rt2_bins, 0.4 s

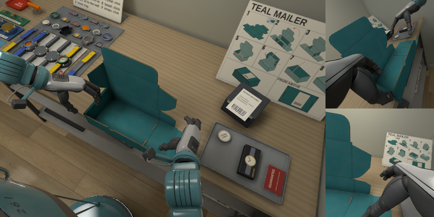R 451 -193 102, 28 51 -82, 95 -27 16, 96, tips 15 -12 123, 21 106 124, 4 106 125. L 398 97 108, -3 -23 -97, -79 60 -12, 56, tips 15 -11 125, 21 -82 126, 4 -83 126. Base. Camera 208 -257 652, 47 21 -86, 47 -88 4

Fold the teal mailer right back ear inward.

0 172 113 122 154 115 77 0 128 128 128 128 128 128 128 128 128 141 97 123 153 124 88 104 128 128 128 128 128 128 128 128 128 128 128 128
